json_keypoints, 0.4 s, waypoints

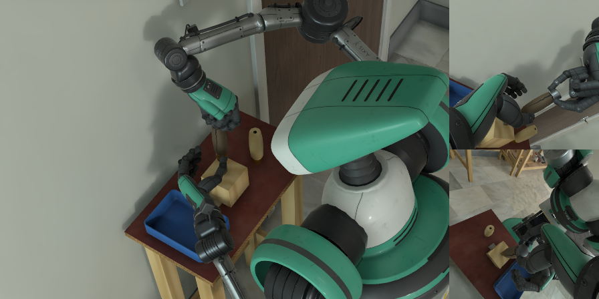R 469 -49 256, 15 6 -99, -92 -36 -16, 20, tips 14 29 124, 24 66 125, 6 64 125, -10 43 56, -22 42 51. L 463 2 189, 19 -98 0, -98 -19 -1, 48, tips 15 -15 124, 21 -78 126, 4 -79 125, -12 -79 122, -27 -81 109. Base. Camera -262 740 1493, 42 -46 -78, -80 -59 -9
{"right": {"points": [451.3, -55.5, 374.3, 487.8, -41.3, 259.1, 450.7, -55.8, 252.7], "thumb": [14.2, 29.5, 123.9], "index": [24.5, 65.7, 125.3], "middle": [6.4, 64.0, 124.9], "ring": [-10.2, 43.0, 55.8], "little": [-22.0, 41.7, 50.6]}, "left": {"points": [439.4, 119.7, 188.8, 429.1, -4.6, 188.8, 495.9, 8.5, 189.2], "thumb": [15.3, -15.2, 124.1], "index": [21.0, -77.9, 125.5], "middle": [4.1, -78.6, 124.9], "ring": [-12.4, -78.9, 121.6], "little": [-27.5, -80.6, 109.2]}, "base": [0.0, 0.0, 0.000]}

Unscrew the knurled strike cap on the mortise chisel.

{"right": {"points": [451.4, -56.4, 375.6, 481.6, -44.3, 259.4, 457.8, -53.9, 255.1], "thumb": [16.1, 49.1, 117.0], "index": [22.3, 54.0, 121.7], "middle": [6.0, 54.9, 121.8], "ring": [-10.4, 43.3, 55.7], "little": [-21.3, 40.9, 51.4]}, "left": {"points": [439.3, 119.8, 189.0, 428.9, -4.5, 188.8, 495.9, 8.6, 189.3], "thumb": [15.3, -15.5, 124.2], "index": [20.9, -78.1, 125.6], "middle": [4.1, -79.1, 125.3], "ring": [-12.4, -78.5, 121.6], "little": [-27.5, -81.4, 109.2]}, "base": [0.4, 0.3, 0.000]}
